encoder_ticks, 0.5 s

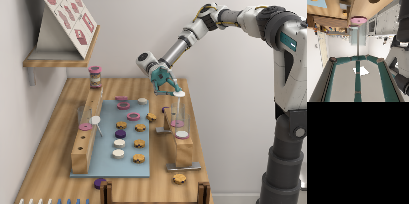R joints 69 73 -105 100 -6 73 -6, 385 -145 228, -23 97 -4, -85 -19 49, 1, tips 0 -6 199, 5 3 199, -8 5 199. Torso joints 414. Base. Camera 685 1235 868, -14 -89 -43, -99 15 1
2829,2879,856,3185,1980,2882,1984,1,0,-6,199,5,3,199,-8,5,199,414,0,0,2048

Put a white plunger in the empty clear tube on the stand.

2808,2867,851,3167,1979,2882,1959,0,0,-1,197,-4,-2,195,1,-1,195,414,0,0,2048
